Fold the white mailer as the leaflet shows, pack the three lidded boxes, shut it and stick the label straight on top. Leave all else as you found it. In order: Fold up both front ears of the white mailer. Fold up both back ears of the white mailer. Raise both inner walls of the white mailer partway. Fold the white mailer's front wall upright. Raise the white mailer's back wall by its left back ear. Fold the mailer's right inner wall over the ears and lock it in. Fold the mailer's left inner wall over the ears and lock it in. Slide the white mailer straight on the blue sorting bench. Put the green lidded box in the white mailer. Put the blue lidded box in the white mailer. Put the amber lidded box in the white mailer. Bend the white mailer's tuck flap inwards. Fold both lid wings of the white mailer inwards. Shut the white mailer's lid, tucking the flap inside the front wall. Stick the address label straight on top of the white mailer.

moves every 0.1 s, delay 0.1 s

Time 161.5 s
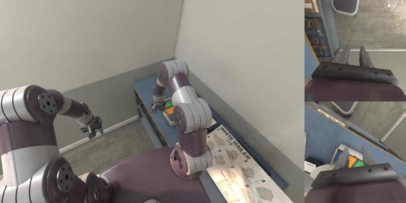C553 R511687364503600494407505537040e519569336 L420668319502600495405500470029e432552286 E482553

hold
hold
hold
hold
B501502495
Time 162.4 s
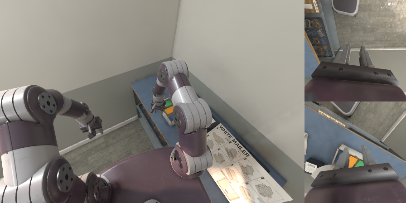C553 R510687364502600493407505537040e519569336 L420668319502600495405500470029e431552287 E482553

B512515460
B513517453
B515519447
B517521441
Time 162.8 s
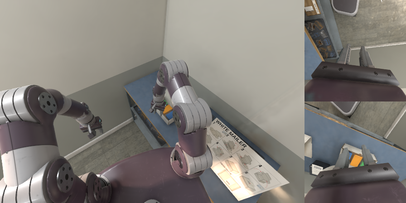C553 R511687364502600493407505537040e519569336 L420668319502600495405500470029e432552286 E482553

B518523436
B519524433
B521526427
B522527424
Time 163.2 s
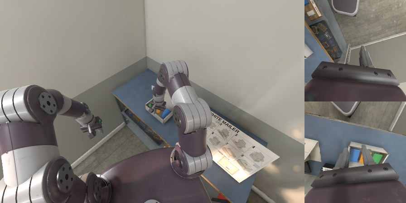C553 R511687364502600493407505538040e519569336 L420668319502600495405500470029e432552287 E482553

B523528421
B524529419
B524529419
B525530416
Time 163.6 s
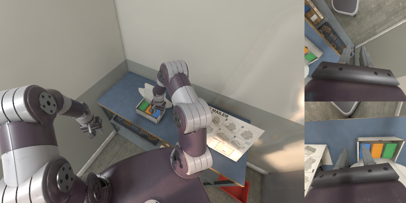C553 R511687364502600493407505537040e519569336 L420668319502600495405500470029e432552287 E482553

B524529417
B524529417
B524529419
B524529419
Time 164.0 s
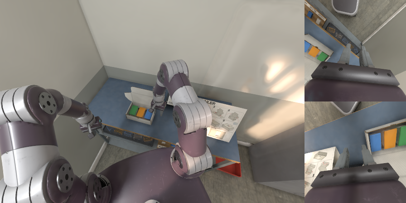C553 R511687364502600493407505538040e520569336 L420668319502600495405500470029e432552286 E482553

B523527423
B522527425
B521526428
B519524434
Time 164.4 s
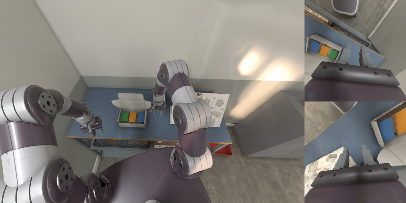C553 R511687364502600493407505538040e519569336 L420668319502600495405500470029e432552286 E482553

B518522437
B516520443
B514518450
B512516456
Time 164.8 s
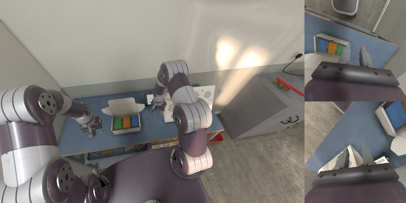C553 R511687364502600493407505538040e520569335 L420668319502600495405500470029e432552286 E482553

B510514462
B509511469
B507509476
B504506484
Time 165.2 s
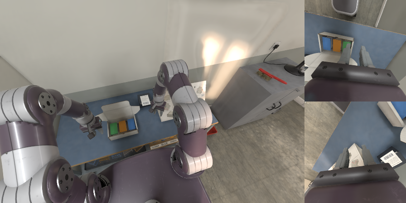C553 R511687363502600493407505538040e520569335 L420668319502600495405500470029e432552286 E482553

B502504491
hold
hold
hold
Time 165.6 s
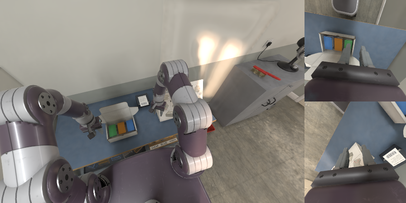C553 R511687363502600493407505537040e519569335 L420668319502600495405500470029e432552286 E482553

hold
hold
hold
hold
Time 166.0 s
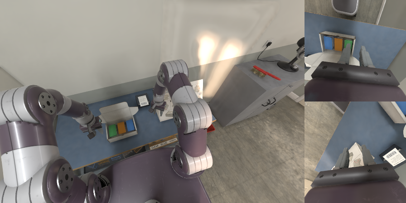C553 R511687364502600493407505537040e519569335 L420668319502600495405500470029e432552286 E482553

hold
R485504492500494504492 L502491518505500502490
R469509485500487508484 L504482537509500503480
R464511482500485510500 L504481544510499503500
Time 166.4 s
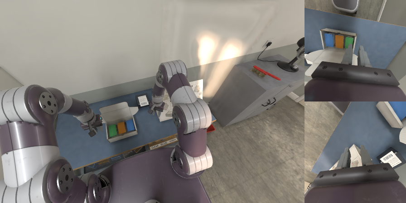C553 R506689362499600493405501532024e518569335 L421666324500600500405500470010e433551286 E482553

R463511482500485510492 L505483546511499503491
R463511482499485510500 L507487546511500503500
R463511481499484511493 L508491547511500503500
R463510482500484511500 L510497546509500503500
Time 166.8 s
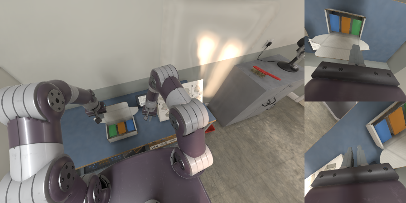C553 R490694354487599490401488509007e511573334 L423660345495599515405500469000e436551289 E482553

R463510482500485511493 L512501547507500502500
R463512482499485511500 L513504547505500501500
R463513483499485511500 L512505544
R465515483500485511500 L507503527
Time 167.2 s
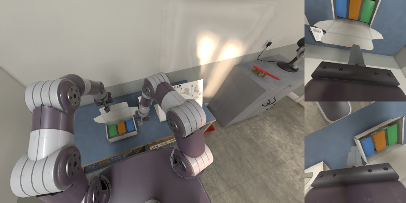C553 R474700346475596485405473487000e505580331 L428661365492597522405500469000e439557299 E482553

R466518484500486510500
R468521484500492507500 L501499499
R471522485500497503500
R482514491
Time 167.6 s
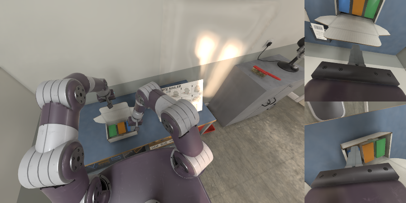C553 R459710339468593480411463472000e496593328 L429661370492597523405500469000e440561303 E482553

hold
hold
hold
hold
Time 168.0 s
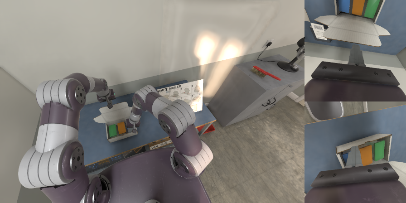C553 R457711339468593480411463472000e495594327 L429661370492597523405500469000e440561303 E482553

hold
L500498498
L501498497
L501498497
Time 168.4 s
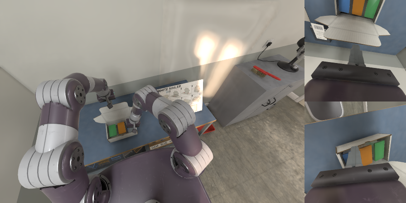C553 R457711339467592480411463472000e495594327 L429661370492597523405500469000e440561303 E482553

hold
hold
R499504499 L499502502499499500500
R498509499500500501500 L498505505498499499500
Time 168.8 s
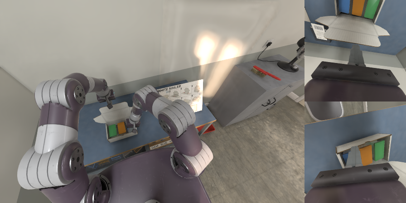C553 R457711339467592480411463472000e495594327 L429661369492597523405500469000e440560302 E482553

R499510500 L499506503
R500507500 L500505500
R501504499 L502504496499500500500
R501503498 L502504494
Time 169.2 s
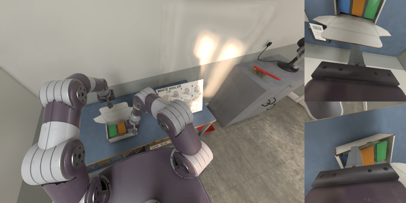C553 R456715339467592480412462472000e495598328 L429664370493598521405500468000e439563304 E482553

R501503498 L503504491498500500500
L504505488498500499500
L505509485497500499500
L506512482495500499500
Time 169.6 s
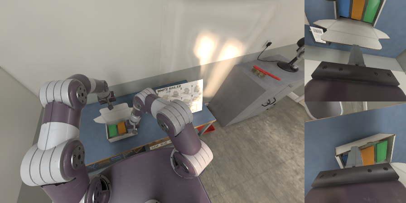C553 R456715339466592480412462472000e494599329 L430665367494598519405500468000e439563305 E482553

L507514479495500498500
L507516479496500498500
L507519480495500498500
L506521481493500498500
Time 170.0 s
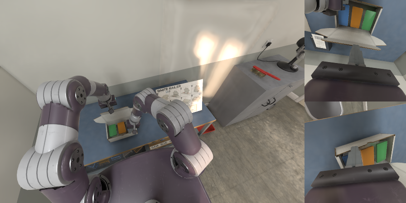C553 R456715340466592481412462472000e494599329 L432667360496599513405500468000e440561304 E482553

L506523482493500498500
L506525484493500498500
L504530488494500498500
L502534494495500499500
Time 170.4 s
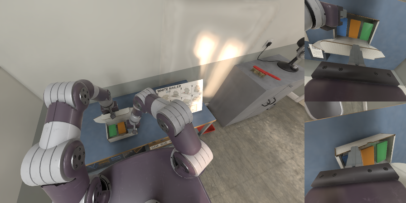C553 R456715339466592480412462472000e494599329 L435677352499600503405500468000e440565305 E482553

L500536500496500499500
L499534504496500499500
L499522503
hold
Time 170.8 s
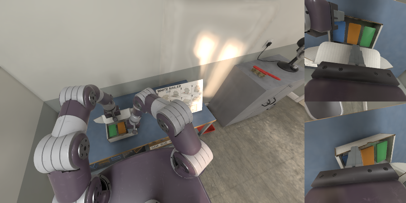C553 R456715339466592480412462472000e494599328 L435691352501600496405500468000e439577313 E482553

hold
hold
hold
hold
R509480502 L501485493
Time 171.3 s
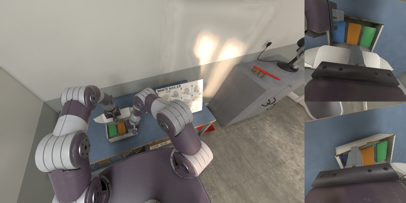C553 R456715339466592480412462472000e494599328 L435692352501600497405500468000e439578313 E482553

R516458506 L501470486
R517447508501499500500 L497463483
R516448509501498500500 L492463484500501499500
R512448512502497501500 L485465487502502497500
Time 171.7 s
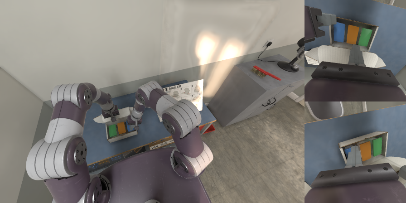C553 R461701341466592481412462472000e500586327 L434682348501600497405500468000e439569307 E482553

R509448516504495502524 L478468491504503496516
R507449518504494502500 L472474499506504493500
R505450521504494502540 L469481507508506491540
R498461529505495503529 L469492515509506491532
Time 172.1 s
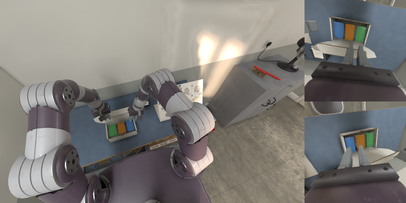C553 R465679349464592484415461464024e507569324 L425669345508600503404509472016e433559298 E482553

R489475539505495503532 L471502522509506491536
R482494545505495503500 L476512526509506490500
R478510546505495503510 L481519528509506490512
R477524540505495502500 L487524527510506491500
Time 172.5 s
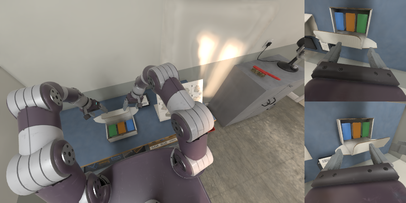C553 R461668365461591488420460455081e508568328 L413669354524596515405526483080e421565301 E482553

R480530531504496502500 L492525523510506491500
R489520516503498502500 L496516512
R497507504 L500505503503501498500
hold
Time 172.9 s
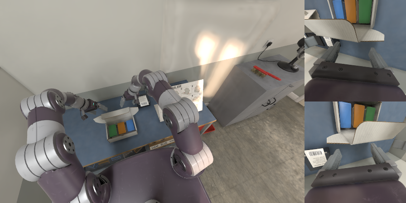C553 R453679377460591489424460449090e504583336 L409679363537590523408539494089e414579304 E482553

hold
hold
R500500501
R500500502
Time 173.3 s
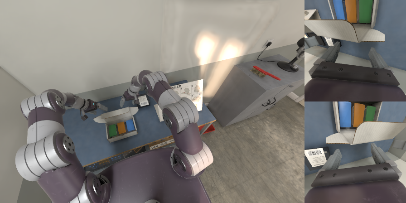C553 R453679378459591490424460448090e503583337 L409678364537590524408539495089e413579306 E482553

R501500502 L501500501
hold
hold
hold
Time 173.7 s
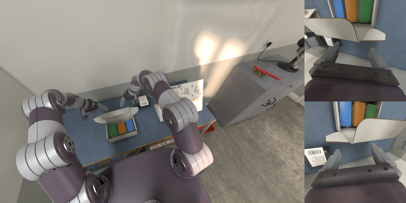C553 R453679379459591490424460448090e504583337 L409679364537590524408539495089e413579305 E482553

hold
R500509497 L502509498500500501500
R500518495501500500500 L503518497
R500518496 L503518497
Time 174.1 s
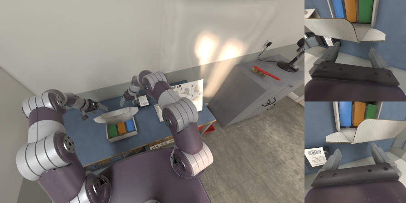C553 R453680378459591490424460448090e503584337 L409680364537590524408539495089e413580306 E482553

R501512498 L501512498
R502506497500504500500 L501507497496497500500
R504504496500508500500 L501505496493495500500
R504502497500510500500 L500503496495492500500
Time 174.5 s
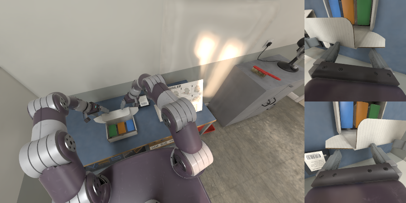C553 R452686377459591491423460450090e502587337 L410686363537590523408539493090e412584308 E482553

R503501496500511499497 L501502496499490500500
R503501496500511499500 L501501495500489500500
R503501495500511500496 L501501495500488500496
R503502495498512500500 L502501495500486500500
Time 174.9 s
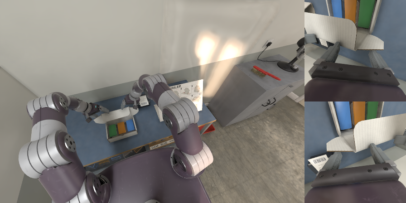C553 R453686376458591498416460463088e503585336 L410686362535591524411540479090e412583307 E482553

R503502494496513500497 L503501494500485500494
R502502493495513499500 L503502494500485500500
R502502493495514500495 L504502494500485499494
R500502493495513501500 L505502495500485498500
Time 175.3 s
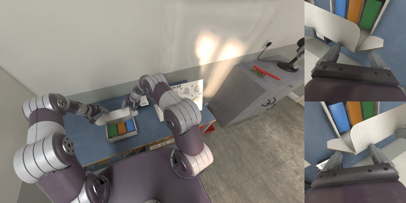C553 R454686375457590501412458480084e503583334 L410686360531590531417541462084e414580304 E482553

R500503493495513502494 L505503495500485498494
R499503493495513503500 L506503495500485498500
R499503494495513503493 L506503495500485497492
R497502494497513504500 L507503497502485496500
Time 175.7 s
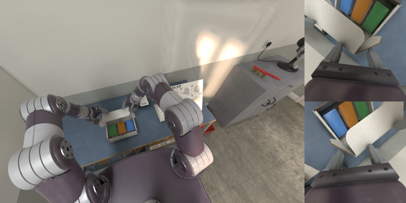C553 R453686373453588504412453500075e504582333 L412686359526588539429545446074e416578302 E482553

R497503495499513506492 L506503498503486496492
R496502495500514507500 L507503499504487495500
R497503496501513506500 L506504499503489495500
L505503499502493497500
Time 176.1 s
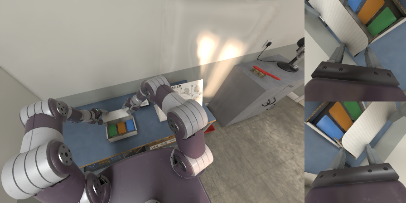C553 R452686371446584512418445517062e505583329 L413686358524584550445554436061e418579298 E482553

R499502498500502500500
hold
R499502498499500500500
hold
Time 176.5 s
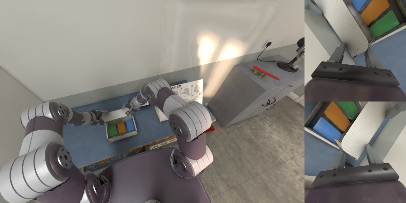C553 R451686371445582517421443522062e506584326 L414686358523582553451557434061e419579296 E482553

R500502498
R500502498500500500500 L503503499
R501503494502498502500 L505503496502502499500
R503503490504496504500 L506504492504505497500
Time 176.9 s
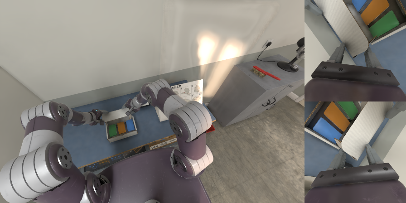C553 R452687371444581517422442522062e506584326 L414686358523581553450557435061e419579296 E482553

R503504488505496505500 L506505490505507496500
R503504488505496505500 L506505489506507496503
R503505488503493505500 L506506489505508497500
R502506488502490504503 L505506491504509498500
